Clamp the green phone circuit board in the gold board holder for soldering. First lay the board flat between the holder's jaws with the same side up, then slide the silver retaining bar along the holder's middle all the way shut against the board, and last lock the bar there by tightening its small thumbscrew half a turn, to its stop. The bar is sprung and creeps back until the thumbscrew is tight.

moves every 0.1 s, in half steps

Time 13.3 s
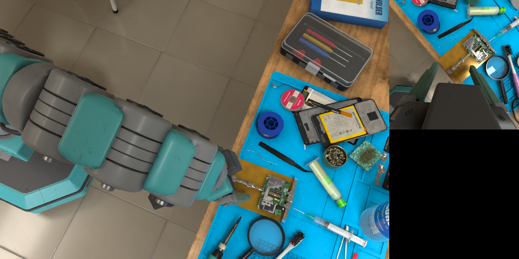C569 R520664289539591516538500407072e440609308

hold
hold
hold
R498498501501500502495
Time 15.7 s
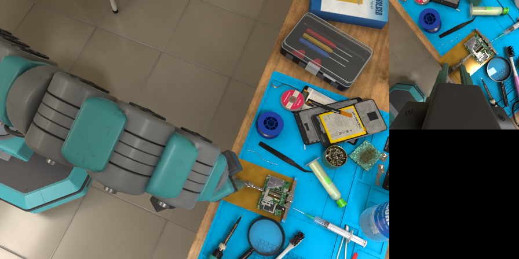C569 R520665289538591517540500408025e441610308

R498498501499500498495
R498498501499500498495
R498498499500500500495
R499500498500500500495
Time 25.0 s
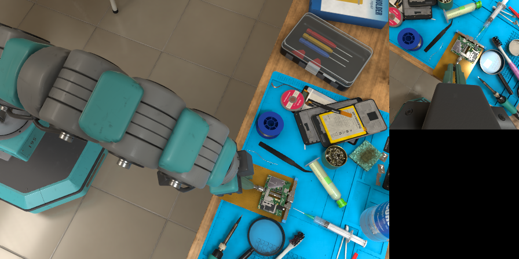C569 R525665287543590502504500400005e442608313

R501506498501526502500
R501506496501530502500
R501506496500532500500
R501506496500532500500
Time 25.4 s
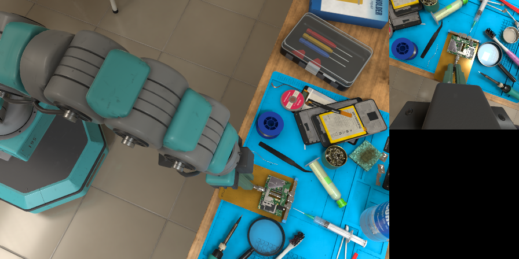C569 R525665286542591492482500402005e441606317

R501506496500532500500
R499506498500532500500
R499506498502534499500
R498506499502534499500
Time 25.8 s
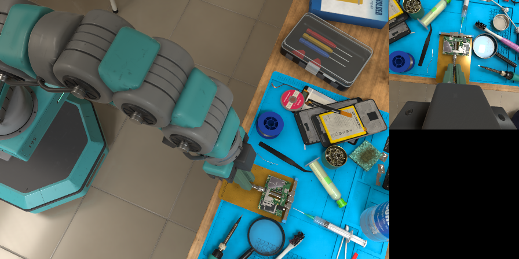C569 R525665286539591482459499409005e442604322

R498506499502532499500
R498506499502532499500
R498506499502532501500
R498506499502532501500
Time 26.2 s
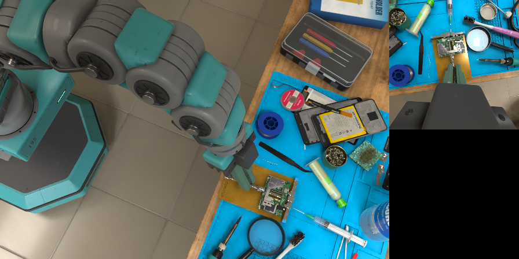C569 R525665286533591473438500422005e445604326

R498506499500532500500
R498506499499532498500
R498506499502532499500
R498506499502532499500
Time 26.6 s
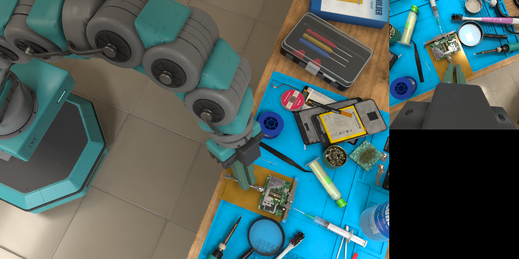C569 R525665286526590466421499439005e450605331

R498506499502532499500
R498506499502530499500
R498506499500526500500
R499506498499518498500
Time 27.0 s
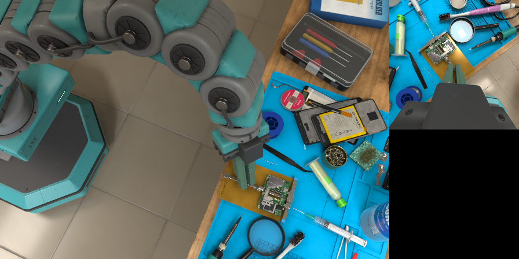C569 R524665286517591461409499458005e456608333

R499506498501512498500
R499504498502508499500
R499502498
R499500498
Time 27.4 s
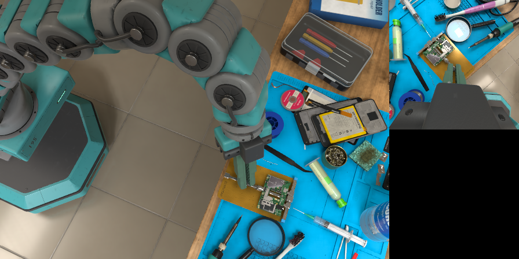C569 R524665286515591460407499464005e458609334

hold
hold
R499500498499500498531
hold
hold
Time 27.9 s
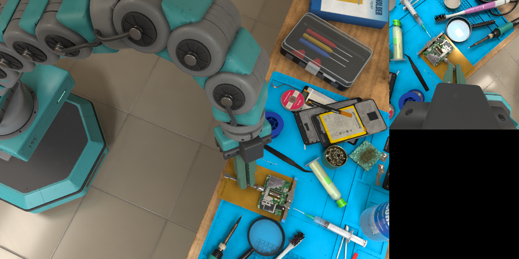C569 R524665286515590460407500464005e457609334

hold
hold
hold
hold
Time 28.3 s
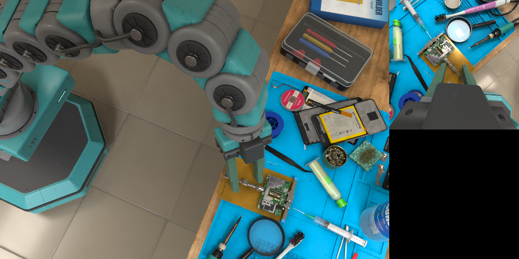C569 R525665286515590460407500464036e457609334

hold
R498492499
R496482499
R490470503
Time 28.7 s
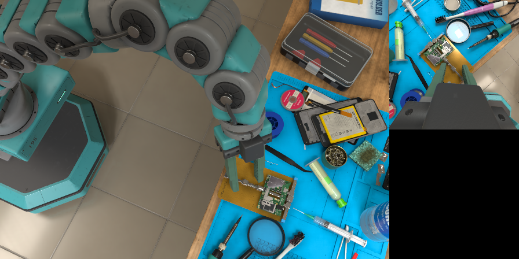C569 R524662286515590460407500464036e457609334

R481456508
R474452510
R472460511
R481474506
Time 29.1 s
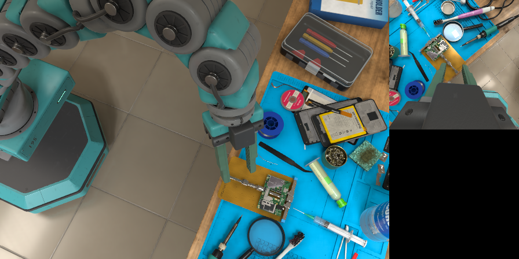C569 R519654288516590460407500464036e453605335

hold
hold
hold
hold
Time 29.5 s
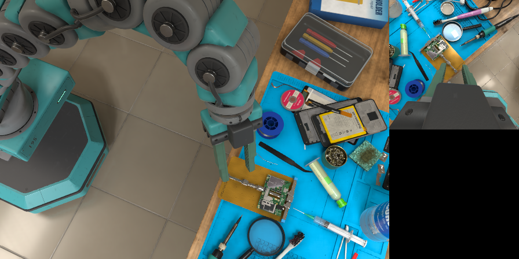C569 R519653288515590460407500464036e453604336

hold
hold
hold
hold
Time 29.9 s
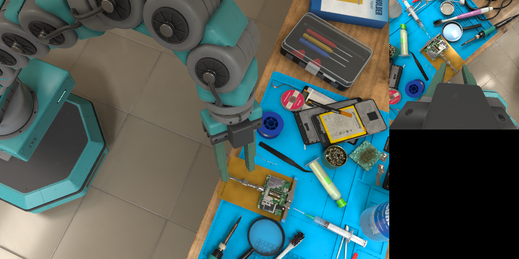C569 R519653288515590460407500464036e453604336

hold
hold
hold
hold
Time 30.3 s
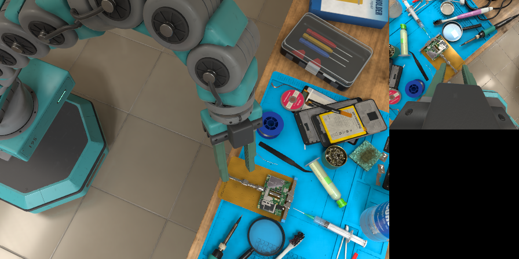C569 R519653288515590460407500464036e453604336

done
